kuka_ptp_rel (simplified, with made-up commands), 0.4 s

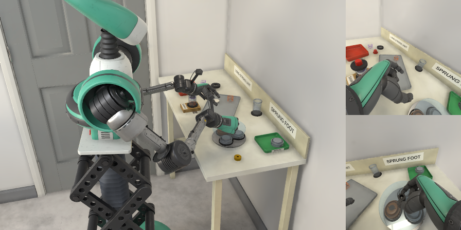R joints 42 4 -72 79 -1 -47 109, 496 202 74, 13 68 -72, 98 -19 0, 8, tips 14 30 124, 16 62 125, 6 44 69, -10 40 61, -21 39 55. L joints -18 24 6 126 -9 -59 103, 460 349 133, 70 -25 -66, -32 -95 2, 43, tips 15 -7 125, 15 -86 126, 7 -43 74, -10 -40 66, -21 -39 59. Torso joints 330. Base. Camera 165 -1260 1020, 4 86 -51, 100 -7 -3

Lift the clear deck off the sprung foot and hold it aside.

R: PTP_REL {A1 -3.31, A2 9.87, A3 1.63, A4 19.43, A5 -0.70, A6 -10.52, A7 0.80}
R: GRIP(0.0)
R: SET_middle({middle_x 0.1, middle_y 0.1, middle_z -4.5})
R: SET_ring({ring_x 0.2, ring_y 0.8, ring_z -3.8})
R: SET_little({little_x -1.1, little_y 1.1, little_z -2.9})
L: PTP_REL {A1 12.07, A2 1.97, A3 -7.64, A4 -3.26, A5 2.75, A6 -7.88, A7 -4.05}
L: GRIP(45.9)
